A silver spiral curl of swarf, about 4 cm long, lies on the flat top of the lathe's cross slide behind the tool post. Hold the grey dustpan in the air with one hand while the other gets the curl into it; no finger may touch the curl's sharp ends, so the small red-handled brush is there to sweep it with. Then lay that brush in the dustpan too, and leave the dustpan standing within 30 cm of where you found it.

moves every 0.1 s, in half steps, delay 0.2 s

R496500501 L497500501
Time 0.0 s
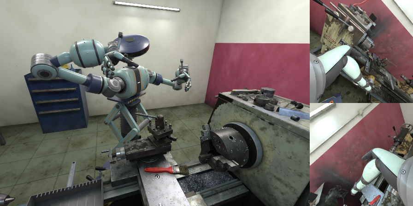C523 R472524387576532443439505421096t515488623i521606624m504606625r487607622e374530414 L543564488431537437428478566096t515512623i521394624m504394625r487393622e556595599

hold
Li501500500r500511501
Li502500500m501500500r500542494
Li502500500m502500500r502563467
Lr503550448
Lr502522457
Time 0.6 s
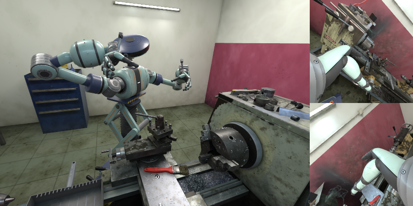C523 R472524387576532443439505421096t515488623i521606624m504606625r487607622e374530414 L543564488431537437428478566096t515512623i523395624m505394625r488439613e556596599

Lr501502478
Lr500500492
Lr500500496
R494494500 L496492501r500500498
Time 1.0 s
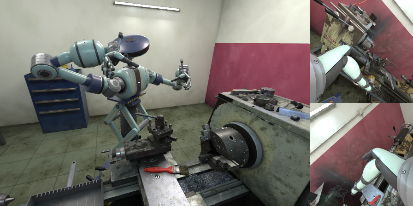C523 R472524387576532443439505421096t515488623i521606624m504606625r487607622e374530414 L543564488431537437428478566096t515512623i523394624m506394625r490460568e556596599

R494482500e518466495 L496482501e501490490
R495468503e518450495 L497468501e501474492
R495456503e518438495 L497454503e501464490
R495450503e520434498 L497448503e504460487
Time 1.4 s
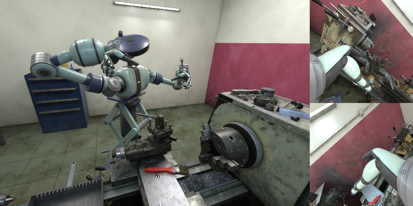C523 R472520387576532443439505421096t515488623i521606624m504606625r487607622e374526414 L543560488431537437428478566096t515512623i523394624m506394625r490460566e556592599

R496448501e520434498 L497448501e504458487
R496456501e518440495 L497456501e502464488
R494460500e518442495 L496460501e501468490
R494458500e518440495 L496458501e501466490
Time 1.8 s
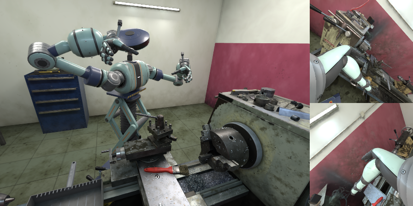C523 R472510387576532443439505421096t515488623i521606624m504606625r487607622e374516415 L543550488431537437428478566096t515512623i523394624m506394625r490460566e557582598

R495458503e518440495 L497458501e501464490
R495462503e519442494 L497462501e501468492
R496462501e519442494 L497462501e501468490
R494462500e519442494 L497462501e501468490
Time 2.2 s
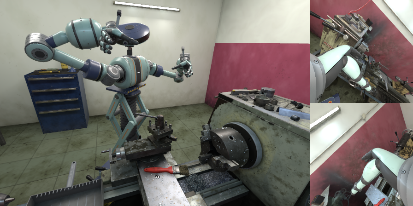C523 R472501387576532443439505421096t515488623i521606624m504606625r487607622e374507415 L543541488431537437428478566096t515512623i523394624m506394625r490460566e557573598

R494470500e520446492 L496470501e498472493
R494484500e520458492 L495484503e498486493
hold
hold
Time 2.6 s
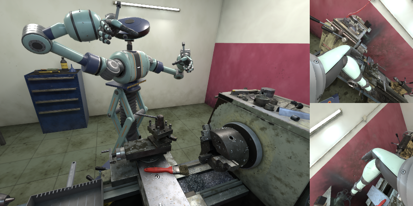C523 R472495387576532443439505421096t515488623i521606624m504606625r487607622e373500414 L543535488431537437428478566096t515512623i523394624m506394625r490460566e556566599

R496498501
hold
hold
L496494501
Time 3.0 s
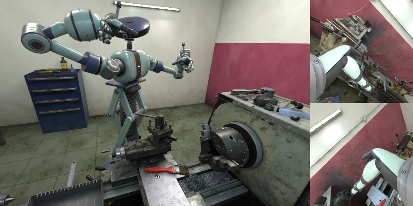C523 R472495387576532443439505421096t515488623i521606624m504606625r487607622e373501414 L543535488431537437428478566096t515512623i523394624m506394625r490460566e556566599

L490492499497502501500
L478490495494508504500e503504484
L468486489493512508500e506502483
L460478487490516511500e507500479
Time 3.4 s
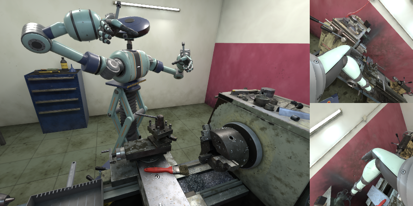C523 R472495387576532443439505421096t515488623i521606624m504606625r487607622e373500414 L541534488429534438430478568096t515512623i523394624m506394625r490460566e556566599

L448472485486520517500e507502477
L442466485483522520500e507502477
L437460486482524524500e509500473
L435452487482526530500e509500471
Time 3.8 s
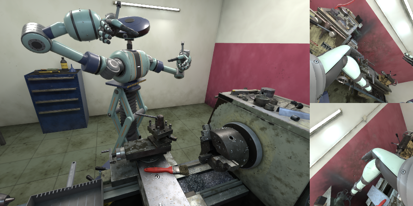C523 R472495387576532443439505421096t515488623i521606624m504606625r487607622e374501414 L531528484418520447443477579096t515512623i523394624m506394625r490460566e558565596

L439448488480524536500e507502465
L443442488481522540500e509502467
L451440488483520545500e509498467
L463438486484518549500e508498463
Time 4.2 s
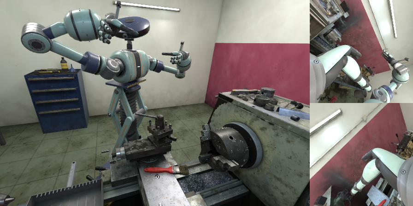C523 R472495387576532443439505421096t515488623i521606624m504606625r487607622e373501414 L517516482408490462465478591096t515512623i523394624m506394625r490460566e560563591

L473442479487512553500e508500463
L488450473495506555500e505502458
L501458465500502557500e505502458
L512472456507498557500e505500459
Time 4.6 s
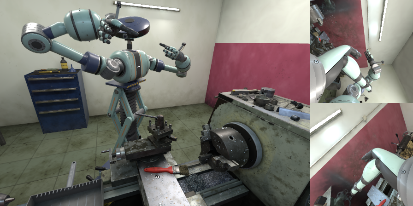C523 R472495387576532443439505421096t515488623i521606624m504606625r487607622e373500414 L513502478417451473484476596096t515512623i523394624m506394625r490460566e562559586

L521488448513492557500e504500461
L527506442521488553500e504498463
L531528437526484549500e503498465
L534546435531480546500e502494467
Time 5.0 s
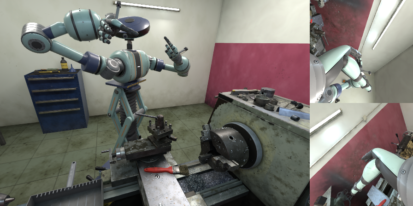C523 R472495387576532443439505421096t515488623i521606624m504606625r487607622e374501414 L519499465445425464492462592096t515512623i523394624m506394625r490460566e563556579

L529564438537480542500e503490472
L526578445541480535500e502488475
L521588454543480529500e502488480
L516592463545480523500e502484480
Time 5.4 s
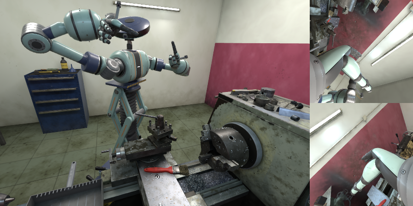C523 R472495387576532443439505421096t515488623i521606624m504606625r487607622e373500414 L528514450476426437495437577096t515512623i523394624m506394625r490460566e564554572

L511594472544482519500e502486482
L508590482542484514500e502484486
L505584491539486511500e502484488
L503576499535488509500
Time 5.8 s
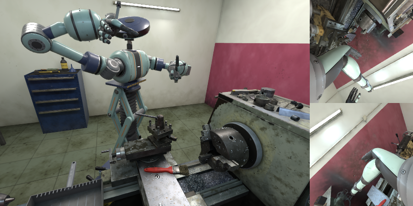C523 R472495387576532443439505421096t515488623i521606624m504606625r487607622e373500414 L532535443496449414497414552096t515512623i523394624m506394625r490460566e564551568

L499564502530490506500
L499550504524494504500e501488492
L496536505518496502500e501494496
L497520503510496501500
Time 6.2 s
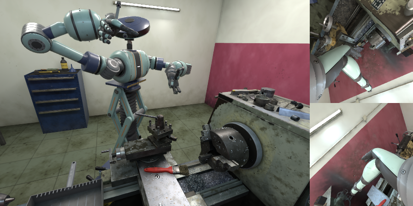C523 R472495387576532443439505421096t515488623i521606624m504606625r487607622e373500414 L534551443505469405498405531096t515512623i523394624m506394625r490460566e565548566

L497506501504498501500
L496502501502500501500
hold
hold
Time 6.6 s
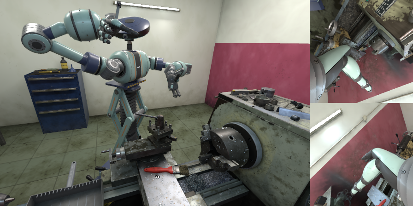C523 R472495387576532443439505421096t515488623i521606624m504606625r487607622e373501414 L534554443507474404498403526096t515512623i523394624m506394625r490460566e565548565

hold
hold
L495498503
L493498502
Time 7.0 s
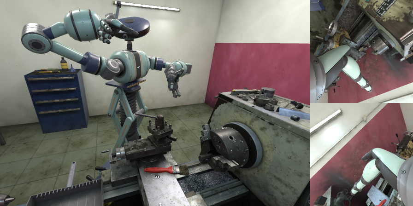C523 R472495387576532443439505421096t515488623i521606624m504606625r487607622e373501414 L534554443507474404498403526096t515512623i523394624m506394625r490460566e565548565

L493498502
hold
hold
R491510495503498505500t500502501i500499501m500498500r500498500 Lt500498500i500505501m500502500
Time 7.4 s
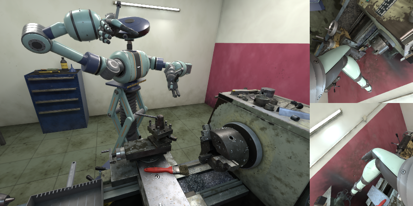C523 R472495387576532443439505421096t515488623i521606624m504606625r487607622e373501414 L533554443507474404498403526096t515512623i523394624m506394625r490460566e565548565

R487524487504494514500t500505501i500495501m500495500r500495500 Lt500495501i500508501m500505500
R482538477508492521500t500508501i500492501m500492500r500492500 Lt500492501i500510501m500508500
R478550470510490527500t500509501i500491501m500490500r500490500 Lt500491501i501510500m500510500
R478558465511488531500t500510500i500490500m500489500r500490500e499526483 L496498501t500490500i501510500m500511500
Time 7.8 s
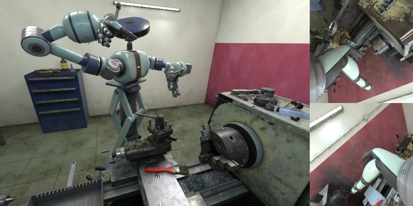C523 R471501385574541447442501419092t515493624i521600625m504601625r488601622e372506412 L533554443507474404498403526091t515507624i523403626m506399625r490460566e565548565

R480558466510486533500t500510500i500490500m500489500r500490500 Lt500490500i500510500m500511500
R479558468510488533500t500511500i500490500m500489500r500490500 Lt500489500i500510500m500511500
R480560470510488533500t500511500i500490500m500490500r500489500 Lt500489500i500511500m500510500
R483558469510488533500t500511500i500489500m500489500r500489500 Lt500489500i500511500m500511500
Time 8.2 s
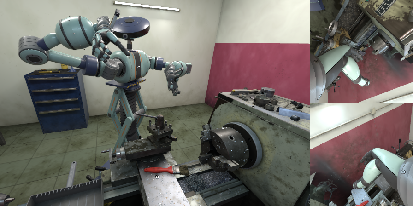C523 R468515378567562459451495413066t515506625i521587626m504587625r488588622e368513413 L533554443507474404498403526065t515494624i524416626m506413625r490460566e565548565

R483558467510488533500t500510500i500489500m500489500r500489500 Lt500489500i500505500m500511500
R483562467510486533500t500508500i500495500m500495500r500495500 Lt500491500i500505500m500505500
R481564468508486532500t500502500i500496500m500496500r500496500 Lt500497500m501505500
R479568468507484532500t500503500 Lt500497500
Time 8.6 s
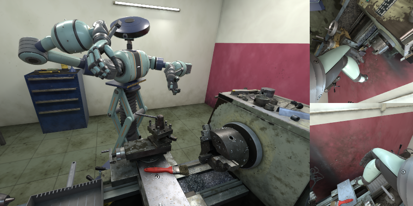C523 R465529371552580471462492408041t515519625i521575626m504575625r488575622e365513415 L533554443507474404498403526040t515481624i524426626m506426625r490460566e565548565

R479570468507484532500t500507499i500493499m500497500r500498500 Lt500493499i499505499m500505499r500500499
R476576469505484531500t500501500i500499500m500499500 Lt500499500i500500499m500501500r500499500
R473582468503482530500t500499500 Li500499500r500500501
R470584469501480530500t500498500 Lr500500501
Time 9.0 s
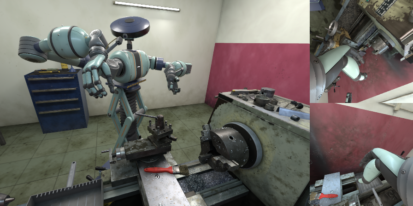C523 R460546364534592481476489404032t515523624i521570625m504572625r488573622e365512417 L533554443507474404498403526031t515476624i523431625m506430625r490460566e565548565

R468588470500478527500 Lt500501500m500499500
R464588474496478524500
R464586476495480522500
R464586480494480517500
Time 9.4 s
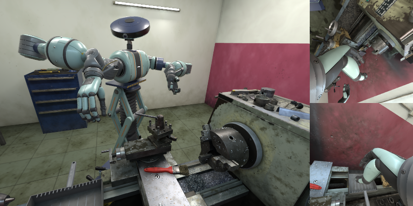C523 R453566357517597485495486401035t515522624i521572626m504572625r488573622e364510418 L533554443507474404498403526035t515478624i524428625m507428625r490460566e565548565

R462586481493478515500
R459586483490476511500
R457586484489476509500
R456584486487478506500
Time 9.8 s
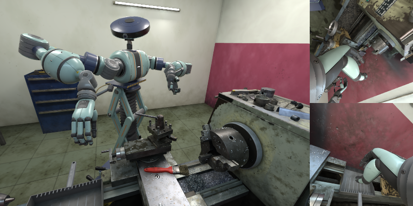C523 R446585353509598482514481403035t515522624i521572626m504572625r488573622e364510419 L533554443507474404498403526035t515478624i524428625m507428625r490460566e565548565

R456584488486476504500
R453586489486476504500
R453588491486476504500
R454584493487476502500
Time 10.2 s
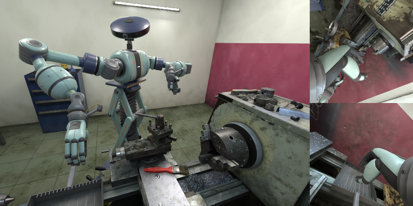C523 R437605350509596474532473409035t515522624i521572626m504572625r488573622e361517419 L533554443507474404498403526035t515478624i524428625m507428625r490460566e565548565

R456576494487478502500
R465560497489482501500
R477540499494488500500
R485518499497494501500
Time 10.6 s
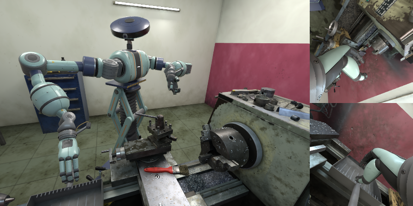C523 R429621348514594467546465419035t515522624i521572626m504572625r488573622e355532422 L533554443507474404498403526035t515478624i524428625m507428625r490460566e565548565

R494504500
hold
hold
hold
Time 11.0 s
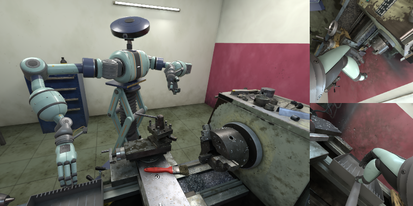C523 R428624347514593467549464420035t515522624i521572626m504572625r488573622e355535423 L533554443507474404498403526035t515478624i524428625m507428625r490460566e565548565

hold
R495498503
R495498503
hold
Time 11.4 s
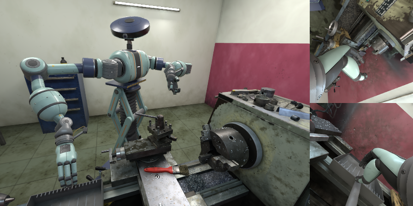C523 R427623348514593467549464420035t515522624i521572626m504572625r488573622e355535423 L533554443507474404498403526035t515478624i524428625m507428625r490460566e565548565

hold
R501510503
R505524504
R506534502e526516458
R503538503
